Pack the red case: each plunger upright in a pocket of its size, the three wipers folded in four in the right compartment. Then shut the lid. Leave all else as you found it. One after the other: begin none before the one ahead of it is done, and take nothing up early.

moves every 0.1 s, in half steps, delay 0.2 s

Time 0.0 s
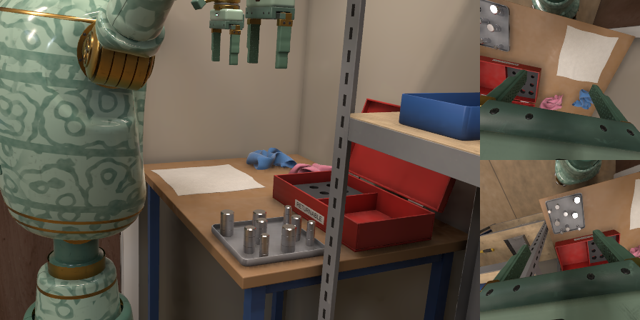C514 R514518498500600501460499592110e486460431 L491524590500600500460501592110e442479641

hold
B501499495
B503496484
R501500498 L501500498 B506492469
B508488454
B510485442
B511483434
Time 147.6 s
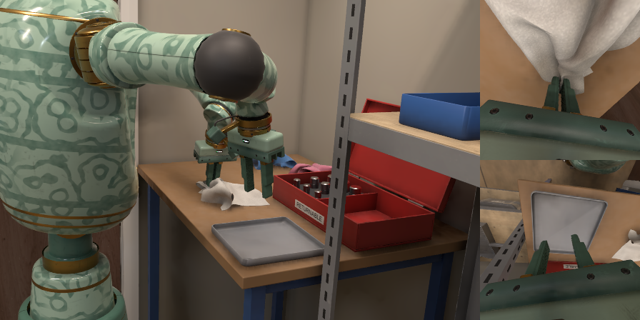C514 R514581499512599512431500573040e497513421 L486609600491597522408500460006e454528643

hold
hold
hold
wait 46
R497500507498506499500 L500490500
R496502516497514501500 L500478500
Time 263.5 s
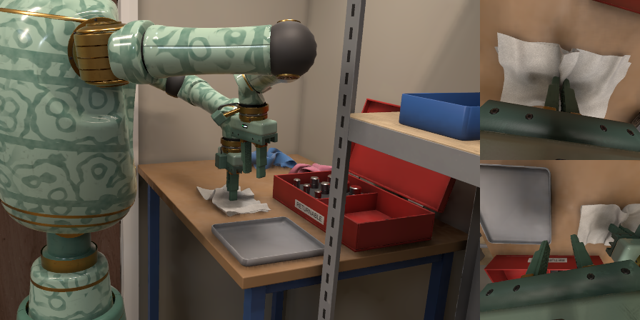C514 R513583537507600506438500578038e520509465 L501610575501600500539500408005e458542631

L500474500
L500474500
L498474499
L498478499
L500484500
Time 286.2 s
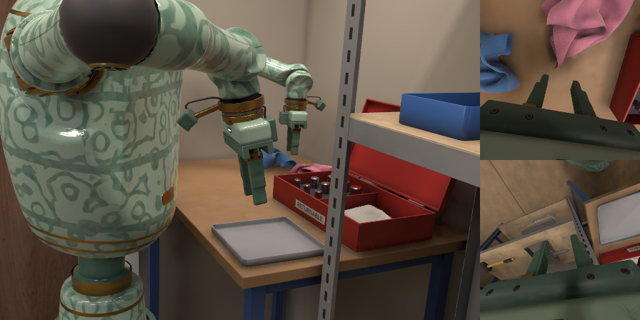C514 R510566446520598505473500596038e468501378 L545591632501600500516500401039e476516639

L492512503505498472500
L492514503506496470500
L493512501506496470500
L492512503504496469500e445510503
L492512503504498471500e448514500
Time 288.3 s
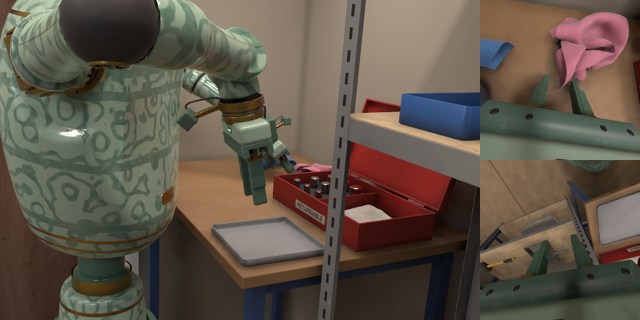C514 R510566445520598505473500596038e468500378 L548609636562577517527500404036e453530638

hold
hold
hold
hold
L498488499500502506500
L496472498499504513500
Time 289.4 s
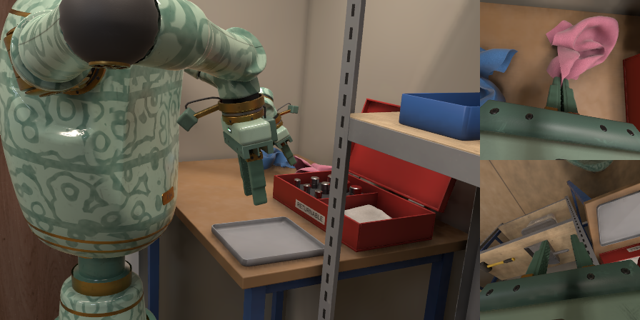C514 R510566446520598505473500596038e468500378 L547599635550586511521501402002e455521640

L489438485496518524500
L488438482500522522500
L486440481500526520500
L484440482500526520500
L484440482500526520500
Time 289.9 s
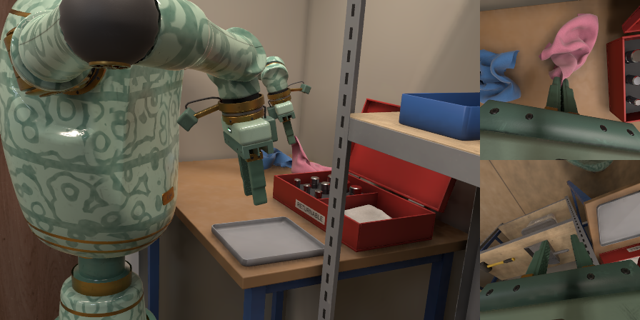C514 R510566446520598505473500596038e468500378 L544582631531595503505502400002e457515640

L484440482501528518500
L484440480501528518500
L483444480501526518500e520494500
L481452479501526518500
L480462476502530512500
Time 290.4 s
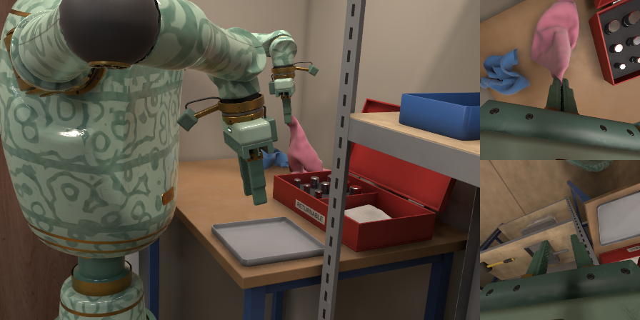C514 R510566445520598505473500596038e468500378 L539566626515599498479502402002e460511640

L480472474501534507500
L479478472502536505500
L478482469503536503500
L478484469503534503500
L478486471501534503500
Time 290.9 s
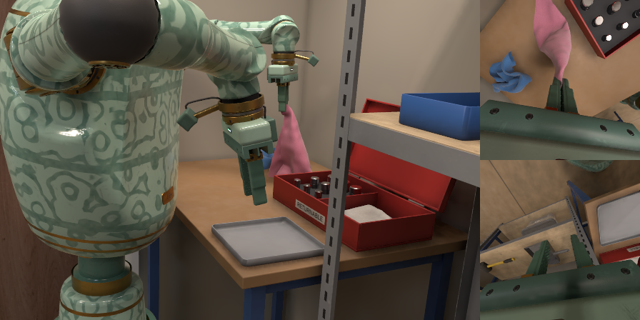C514 R510566445520598505473500596038e468500378 L534558619506600498450501413002e462509640

L478486471501534503500
L476486468501534503500
L478486469501534503500e500502500
L478484469500536504500
L478486469502536505500
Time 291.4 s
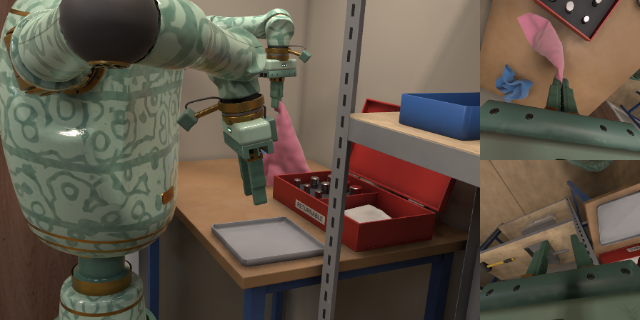C514 R510566446520598505473500596038e468500378 L528554610503600499425502434002e461507640

L478486469503534503500
L484488476501526503500
L487492484499518502500
L492496492500510500500
L496498498500504500500
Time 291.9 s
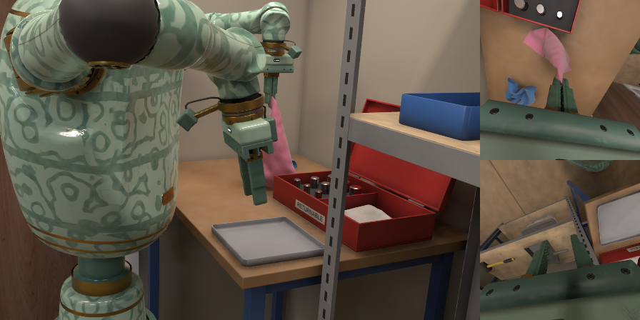C514 R510566445520598505473500596038e468500378 L523550603500600500409500458002e462506640

hold
hold
hold
hold
hold
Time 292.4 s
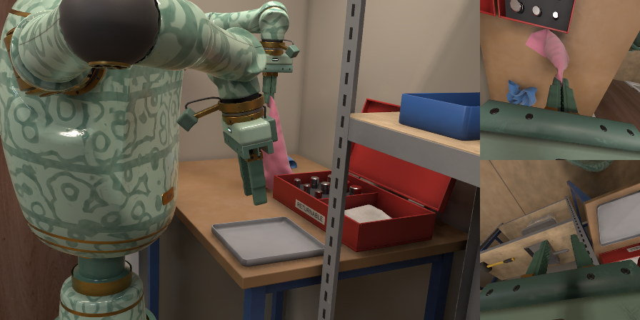C514 R510566445520598505473500596038e468500378 L522550602500600500408500461002e462506640

hold
hold
hold
hold
hold
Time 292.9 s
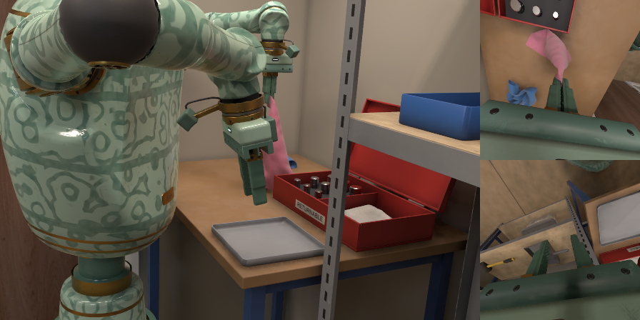C514 R510566445520598505473500596038e468500378 L522550602500600500408500461002e462506640

hold
hold
hold
hold
hold
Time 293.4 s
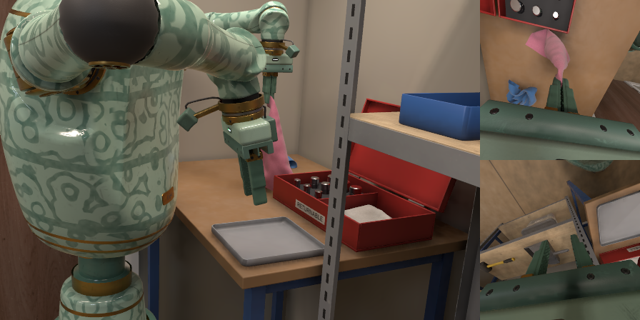C514 R510566445520598505473500596038e468500378 L522550602500600500408500461002e462506640

hold
hold
L501500498
L503500497
L504498495 B500501502
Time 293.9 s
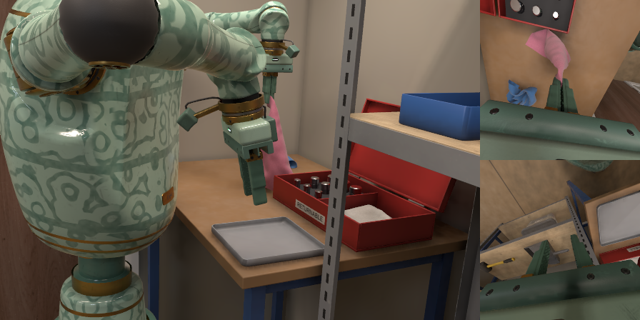C514 R510566445520598505473500596038e468500378 L522550602500600500408500461002e462506640

L505498493500502500500 B499501504
L508500491 B498501505
L510500487500504500500 B498502506
L511498485 B498502508
L514500482500504500500 B498502509
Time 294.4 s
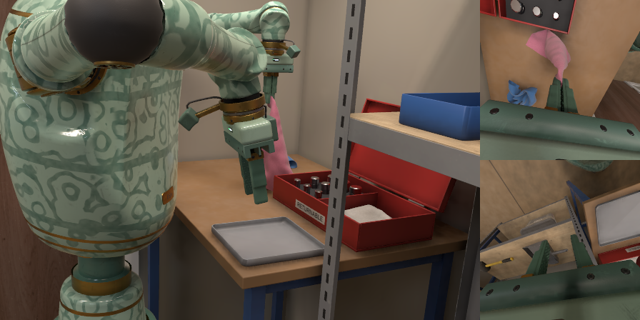C514 R510566447520598506472500596038e469500379 L523550602500600500408500461002e463506640

L517500481500504500500 B498503510
L518500477500506500500 B498504512
L520500474498506499500 B497504513
L522500473498506499500 B496504514
L523498471500506500500 B496504515
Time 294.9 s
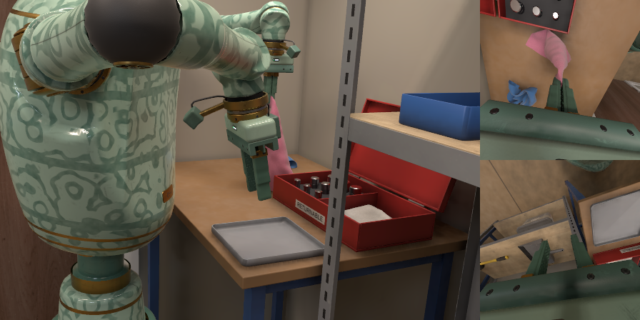C514 R512566452520598506468500595038e473500382 L523550602500600500408500461002e465508643

L525498467500506500500 B496504516
L529500467501506498500 B496504517
L530500465501508498500 B496505518
L529500462500508500500 B495506519
L532500461500508500500 B495506520
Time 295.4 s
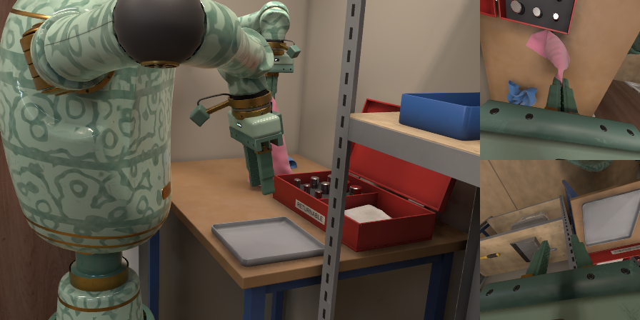C514 R513566460519598508462500593038e479500387 L523550602500600500408500461002e468512646

L532500459498510499500 B495505521
L533500458500510500500 B495505522
L535498454500508500500 B495506523
L536498457500508500500 B494507522
L537500455498510499500 B494507523
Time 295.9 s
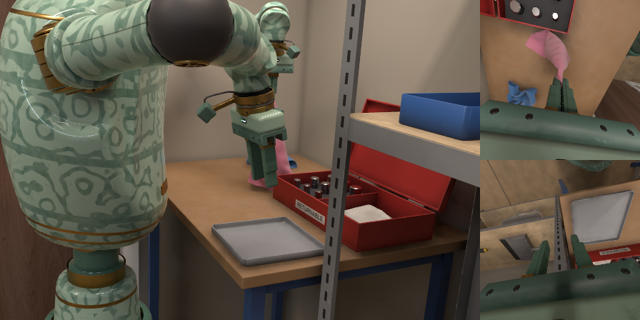C514 R515566470518598509455500589038e486500395 L523550602500600500408500461002e472518648

L537500455499510497500 B494506524
L538500451501510498500 B494506525
L539500449500510500500 B494507524
L540498452500510500500 B494507525
L539498454501510498500 B494507525
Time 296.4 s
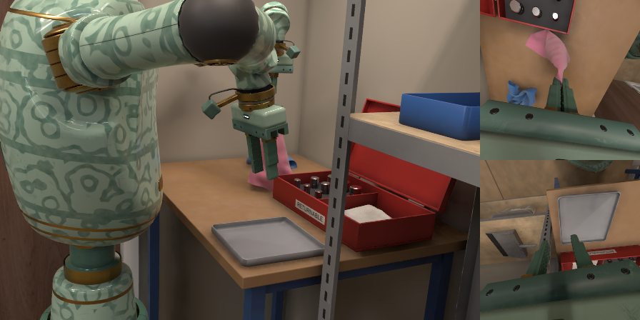C514 R515566481518598511447500585038e494500404 L523550602500600500408500461002e473520648

L537498453499510497500 B494507525
L538500451498510499500 B494507525
L538500451500510500500 B494507524
L538500451501510498500 B494507524
L537498453499510497500 B494506524
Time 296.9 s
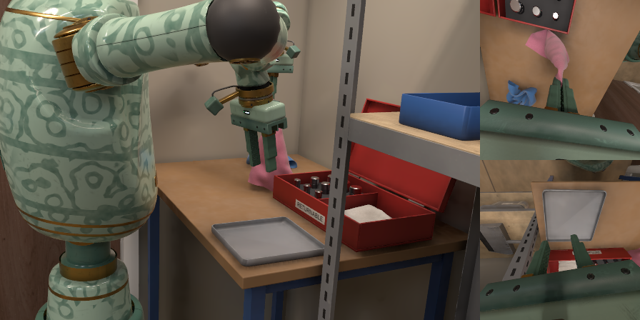C514 R515566494517598512439500580038e501500415 L523550602500600500408500461002e472520647

L537498455498510499500 B494506524
L535500454500510500500 B494506523
L537500455501510498500 B494506523
L536500457501510498500 B495506522
L533498458500508500500 B495506521
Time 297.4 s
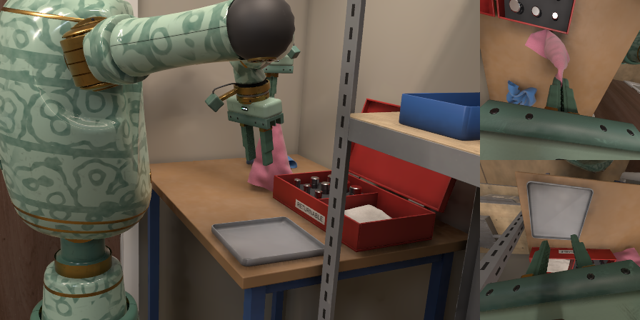C514 R513566505515598514433500574038e506500425 L523550602500600500408500461002e470518645

L532498459500508500500e535502463 B495506521
L529498462499508497500 B495506520
L529500462499508497500 B495505520
L527500466500508500500 B496505518
L527498466500508500500 B496505517
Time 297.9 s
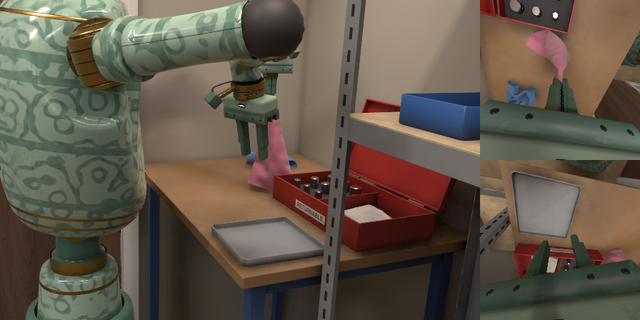C514 R511566516514598515427500568038e510500436 L523550603500600500408500461002e467518642

L526498470501506498500 B496504516
L523500471501506498500 B496504515
L521500472500506500500 B497504514
L519498475 B497504513
L518498477500504500500 B497503512
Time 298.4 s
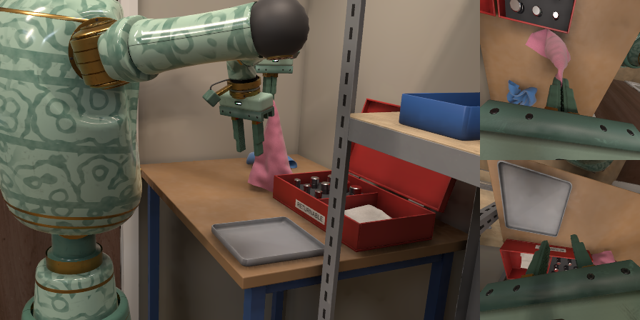C514 R509566523513598516423500564038e513500444 L523550603500600500408500461002e464516639

L515498480501504498500 B497503510
L512498481501504498500 B498503508
L510500487498504499500 B498502507
L508500491 B499501506
L507500490500502500500 B499501505
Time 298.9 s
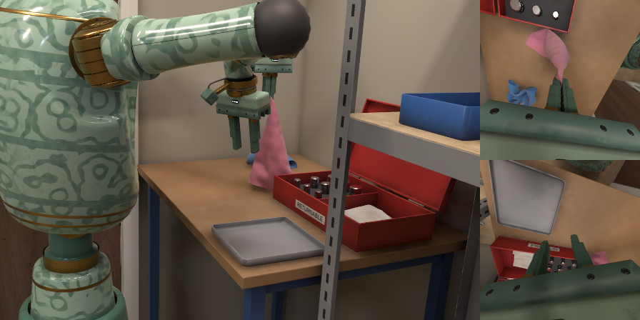C514 R507566528513598516420500561038e515500449 L522550603500600500408500461002e462515637

L505498493 B499501503
L502498496 B500501502
hold
hold
hold
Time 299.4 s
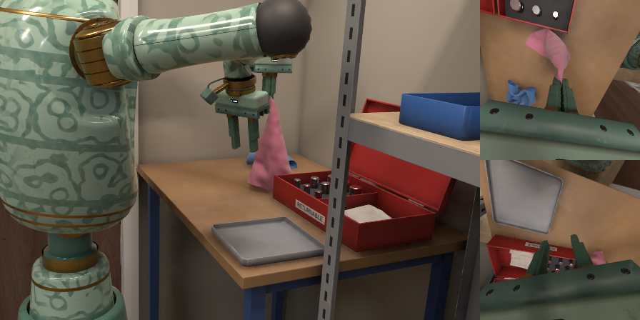C514 R507566530512598516420500559038e515500451 L522550603500600500408500460002e461514636

hold
hold
hold
hold
hold
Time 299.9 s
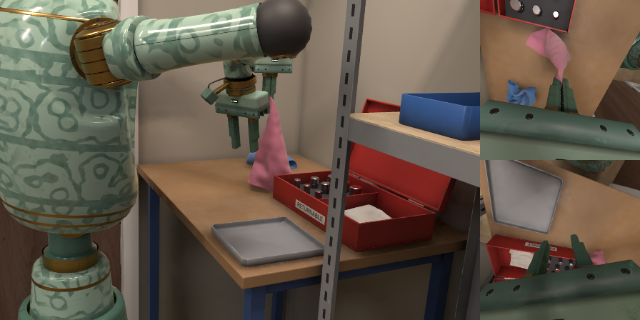C514 R507566530512598516420500559038e515500451 L522550603500600500408500460002e461514636

hold
hold
hold
hold
hold
hold
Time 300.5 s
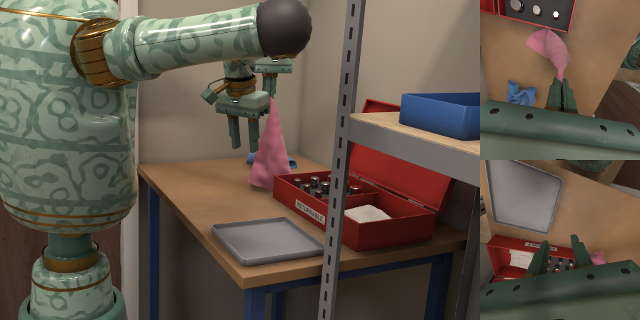C514 R507566530512598516420500559038e515500451 L522550603500600500408500460002e461514636

hold
R499500502498506504506 L496496498500496500500
R498502504498514506500 L495492496500492500500
R498504506498524510500 L493486495500486500500e499482502
R498506506496530514500 L492482494500482500500e496476505
R497506507496532516500 L489482495500480500500e492478508
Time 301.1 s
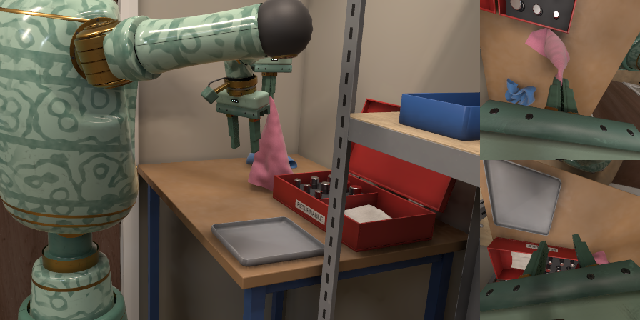C514 R507566531511598515422499563044e516501452 L522549603500600500409500458002e461514636

R496506509496534514500 L489482495500480500500e493484506
R497506507496534514500 L490482493500480500500e497482503
R497506507496532514500 L492482494500480500500e494482504
R498506510496532514500 L492482494500480500500
R498506510496532516500 L490482493500480500500
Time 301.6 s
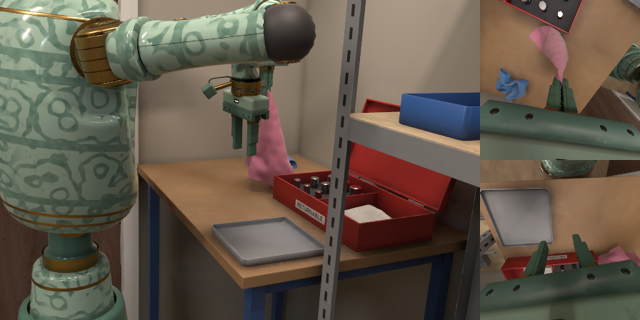C514 R506568533501600510446493584044e518503457 L520545601500600500419500442002e460509637

R496506509496532516500 L489482495500480500500
R496506509496532514500 L489482495500478500500
R496506509496532514500 L490482493499480502500
R496504509496532514500 L490482493500480500500
R498506510496534514500 L490482493500480500500e495480502
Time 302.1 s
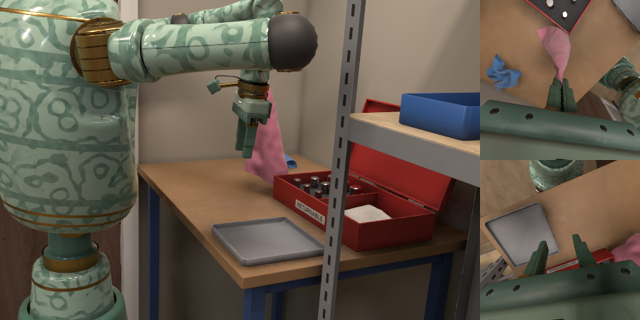C514 R506570535490599507475491596044e519506460 L517540600500600500431500427002e459506638

R498506510496532516500 L490482493500480500500e495482502
R496504509496532516500 L490482493500480500500
R496504509496532514500 L492482494500480500500
R498506510496532514500 L492482494500480500500
R497506512496532514500 L490482493500480500500
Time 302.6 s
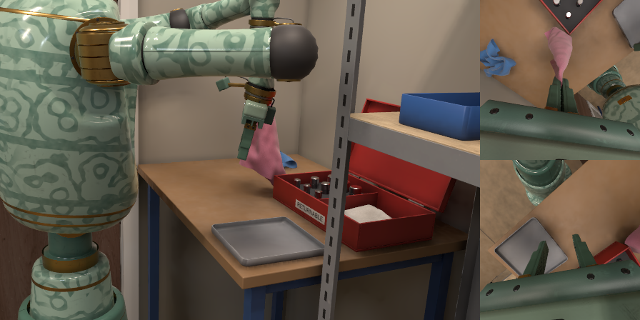C514 R505572538478597508507494600044e520511462 L515536598500600500446500416002e458502638

R497506512498532514500 L490484493500480500500e496480500
R499504513502530516500 L490486493500478500500e496482500
R501506513510528517500 L490486493500474500500e497494501
R502508516517526516500 L490490493500472500500
R504506517521524518500 L490492493500472500500
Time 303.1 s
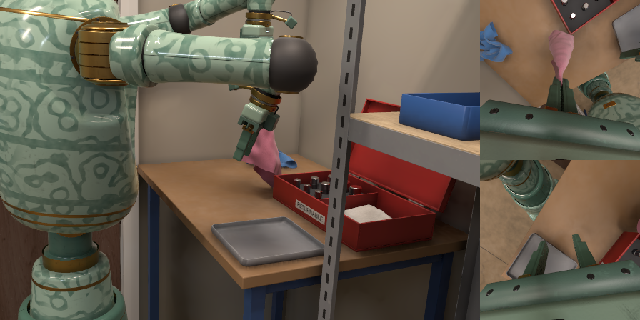C514 R505573541468594514537499593044e520515461 L512532597500600500464500407002e457499638

R506504518521524518500 L490490493500472500500
R506506518521524518500 L488492493500472500500e497492501
R506506518522524516500 L488492493500472500500e498488499
R505506519521524518500 L490492493500472500500
R506506518521524518500 L490492493500472500500
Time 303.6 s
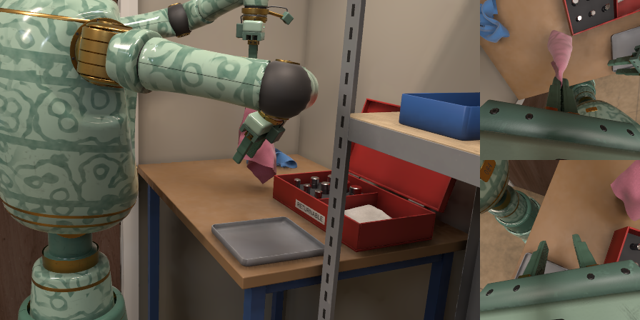C514 R506575546459583538558492581044e517525453 L510529595500600500489500401002e457499638

R506506518521524518500 L490492493500472500500
R508504517521524518500 L490492493500472500500e499490502
R508504517522524516500 L490492493500472500500
R508504517523524516500 L490492493500472500500
R507504518523524518500 L490492493499472502500
